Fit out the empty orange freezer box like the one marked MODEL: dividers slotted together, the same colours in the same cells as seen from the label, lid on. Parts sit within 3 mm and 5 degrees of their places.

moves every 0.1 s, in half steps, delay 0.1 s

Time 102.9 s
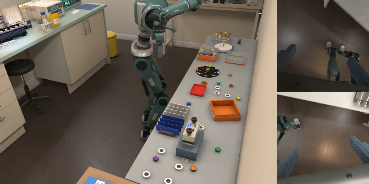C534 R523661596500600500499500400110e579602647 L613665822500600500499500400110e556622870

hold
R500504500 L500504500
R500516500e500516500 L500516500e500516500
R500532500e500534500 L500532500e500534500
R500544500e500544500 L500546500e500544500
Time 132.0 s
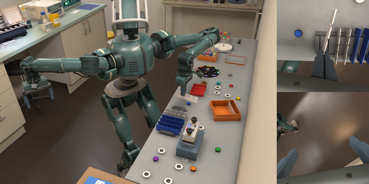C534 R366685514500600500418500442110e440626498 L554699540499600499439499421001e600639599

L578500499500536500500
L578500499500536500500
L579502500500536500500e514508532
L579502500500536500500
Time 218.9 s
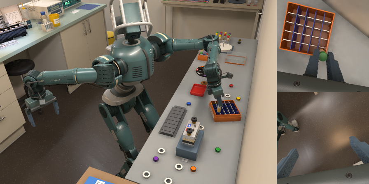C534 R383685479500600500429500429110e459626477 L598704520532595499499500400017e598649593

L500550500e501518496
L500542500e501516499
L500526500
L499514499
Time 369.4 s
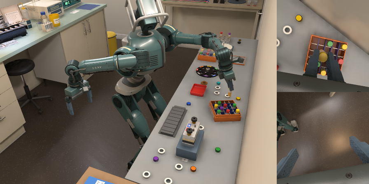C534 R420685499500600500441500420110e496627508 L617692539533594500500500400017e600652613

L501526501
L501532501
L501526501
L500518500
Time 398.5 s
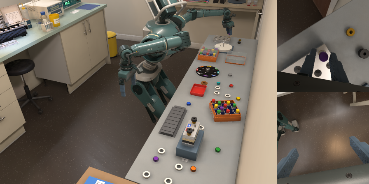C534 R477685534500600500458500409110e550627558 L697716800531594511535500406029e605664787

L501500499500500500485
hold
L500500500
hold
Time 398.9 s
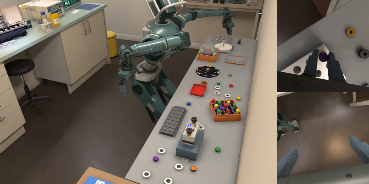C534 R477685534500600500458500409110e550627558 L697717800531594511535500406018e605664786

L500498500500500500495
L500490500
L500478500
L500460500
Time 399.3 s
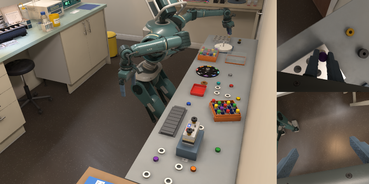C534 R477685534500600500458500409110e550627558 L697715800531594511535500406017e605664787

L500444500
L500430494
L498428487
L496440469501502501500
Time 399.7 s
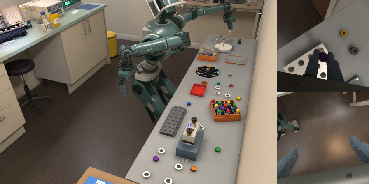C534 R477685534500600500458500409110e550627558 L697702800531594511535500406017e606662786

L491458448
L488478423500502500500
L484492406500502500500
L483500399500502500500
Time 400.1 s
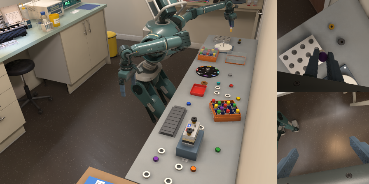C534 R477685534500600500458500409110e550627558 L695694786531594511534500406017e605662786

L483502396499504501500
L481502394
L481502394499502501500
L483500396500502500500
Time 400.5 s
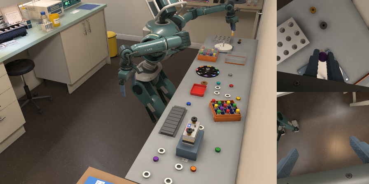C534 R477685534500600500458500409110e550627558 L691694763531594511532500405017e606662786

L483500396500504500500e525490479
L483502396e530486474
L484500397499502501500
L483500399500502500500
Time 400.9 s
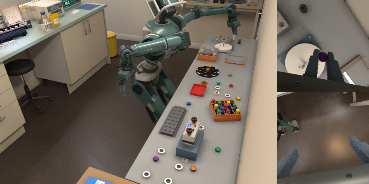C534 R477685534500600500458500409110e550627558 L687694740531594511530501405017e612660781

L483500396500504500500
L483500396
L483500396499502501500
L483500396500502500500
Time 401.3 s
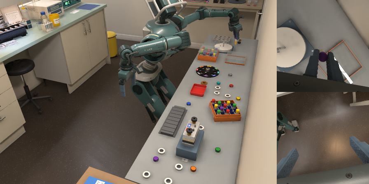C534 R477685534500600500458500409110e550627558 L683694717531594510528501404017e621659773

L483500396500504500500e542484438
L483502399
L483500399
L483502396500502500500
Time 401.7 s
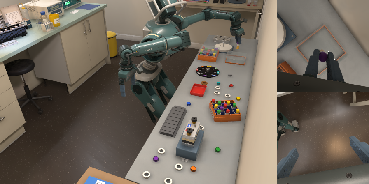C534 R477685534500600500458500409110e550627558 L679694694531595509527501404017e631656759

L483500396499504499500
L484500397499504499500e524488419
L484500397
L483498396500504500500
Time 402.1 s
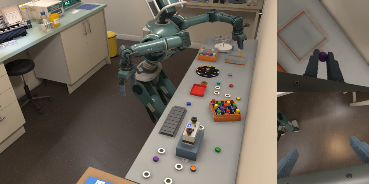C534 R477685534500600500458500409110e550627558 L676695671532594509525501403017e638655741

L483500396
L484500397
L483500396497504500500
L483500396e490490403
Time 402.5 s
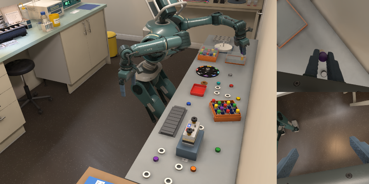C534 R477685534500600500458500409110e550627559 L672694648531595508523501403017e640654720

L483500399500502500500
L483500407500502500500
L486500421499504499500
L491500445
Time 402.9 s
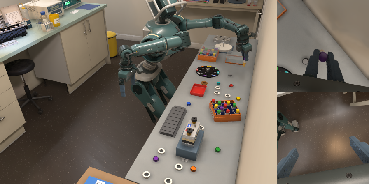C534 R477685534500600500458500409110e550627558 L668695627531595507521501402017e637652698

L496500466
L498500484
hold
hold
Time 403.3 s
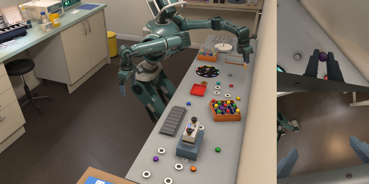C534 R477685534500600500458500409110e550627558 L667695620532595507520500402017e634653690

hold
hold
B500497499
B500493496
B500487493
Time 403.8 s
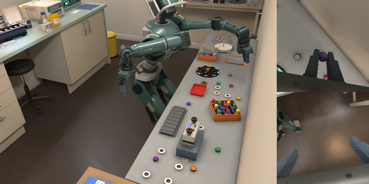C534 R477685534500600500458500409110e549627558 L667695620532595506520500402017e633653689

B500482491
B500478489
B499475487
B499471485
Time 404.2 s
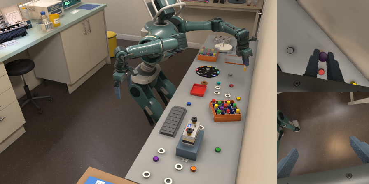C534 R470685529500600500456500410110e543627551 L662695610532595505517500401017e631653680

B499468484
B500466483
B500464482
B499464481
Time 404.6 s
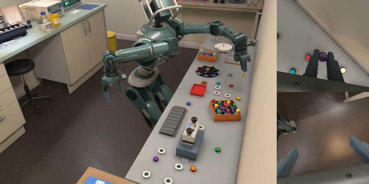C534 R457685520500600500452500412110e531627538 L653695591532595504512500401017e625653663

B499464481
B499465482
B499466483
B499468483
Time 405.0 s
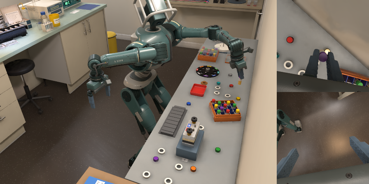C534 R441685510500600500447500415110e516627524 L641695570532595502507500400017e617653643

B500471485
B500474487
B500478489
B499483491
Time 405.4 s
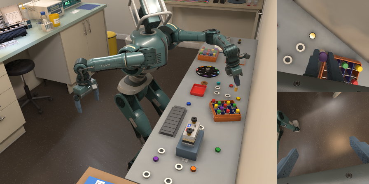C534 R428685502500600500443500418110e503627513 L630695553532595501502500400017e609653627

B499488493
B500492496
hold
hold
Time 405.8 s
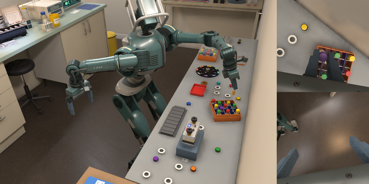C534 R421685499500600500441500419110e497627508 L624695546532595500500500400017e605653620

hold
hold
hold
L500506500
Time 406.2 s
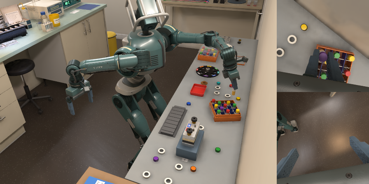C534 R421685499500600500441500419110e497627508 L625695546532595500500500400017e606653620

L500512500
L499524499
L496534499
L496544499499502501500
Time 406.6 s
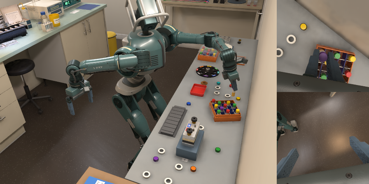C534 R421685499500600500441500419110e497627508 L624697546532595500500500400017e606654620

L497550500
L499554499
L499554499
L499546499
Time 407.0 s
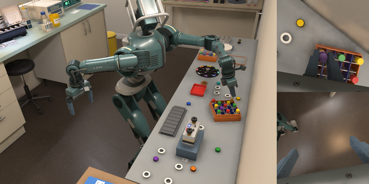C534 R421685499500600500441500419110e497627508 L624708545532595499499500400017e607660621

L500538500
L500524500
L500512500
L500504500
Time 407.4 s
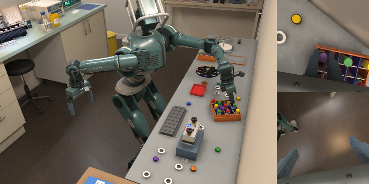C534 R421685499500600500441500419110e497627508 L624717545532595499499499400017e607665621

hold
hold
L500504500500500500510
L500504500500500500509
hold
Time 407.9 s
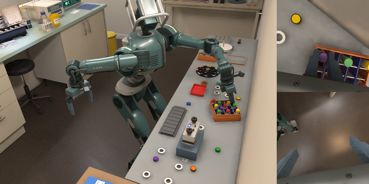C534 R421685499500600500441500419110e497627508 L624717545532595499499499400021e607665621

hold
R500500500500500500460 L501496501
R500500500500500500460 L501488501e501486501
R500500500500500500460 L500470500
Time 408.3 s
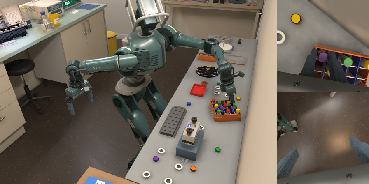C534 R421685499500600500441500419106e497627508 L624717545532595499499499400026e607665621

R500500500500500500460 L500452500
R500500500500500500460 L500438500
R500500500500500500460 L501428501
R500500500500500500460 L502434507501506501500
